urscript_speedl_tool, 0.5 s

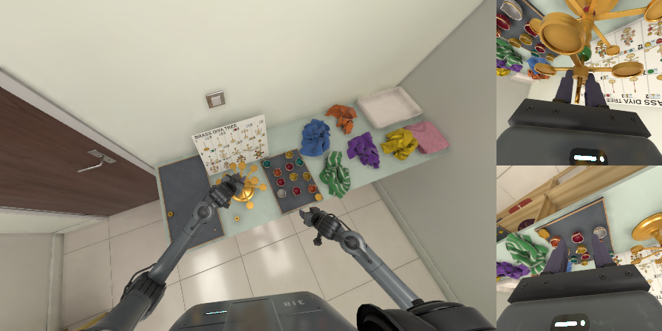R 288 843 79, -4 94 34, -99 -1 -10, 46. L -39 780 240, 32 74 58, -87 0 48, 26. Base. Head -6 69. Camera 1033, 0 93 36, 100 0 0

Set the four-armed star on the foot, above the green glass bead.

speedl(in_tool([0.000, 0.000, 0.000, 0.00, 0.00, 0.00]), a=5) # right
rq_move(131) # right
speedl(in_tool([0.026, 0.001, 0.030, 0.00, 0.00, 0.00]), a=5) # left
rq_move(142) # left
set_base([0.000, 0.000, 0.000])
set_head([0.00, 0.00])
